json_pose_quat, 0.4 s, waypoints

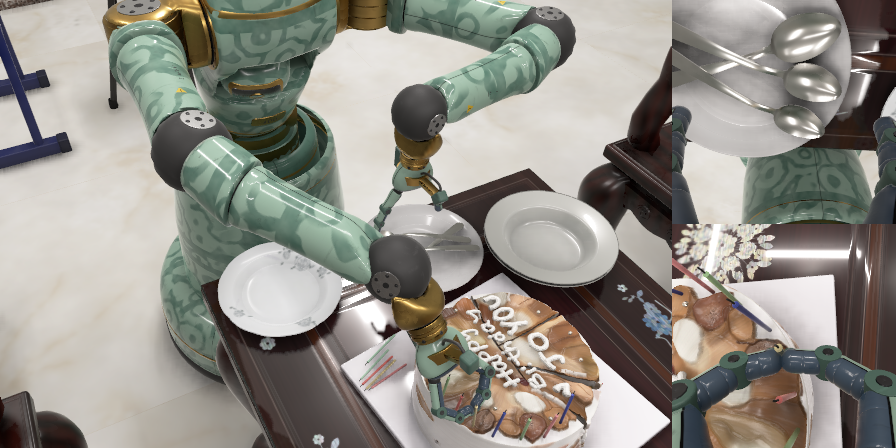R 703 -22 131, 62 22 -75, 17 -97 -14, 0, tips 0 -6 85, 0 4 85. L 404 83 105, 0 0 -100, 0 -100 0, 83, tips 0 50 96, 0 -49 97. Camera 944 -296 728, -64 32 -70, 45 90 0
{"right": {"position": [0.703, -0.022, 0.131], "rotation": [0.097, -0.934, -0.057, -0.338], "gripper": 0.000, "thumb": [0.000, -0.006, 0.085], "index": [0.000, 0.004, 0.085]}, "left": {"position": [0.404, 0.083, 0.105], "rotation": [0.000, -1.000, 0.000, 0.001], "gripper": 0.083, "thumb": [0.000, 0.050, 0.096], "index": [0.000, -0.049, 0.097]}}

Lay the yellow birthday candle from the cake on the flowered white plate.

{"right": {"position": [0.703, -0.023, 0.143], "rotation": [0.097, -0.934, -0.057, -0.340], "thumb": [0.000, -0.002, 0.082], "index": [0.000, -0.002, 0.081]}}
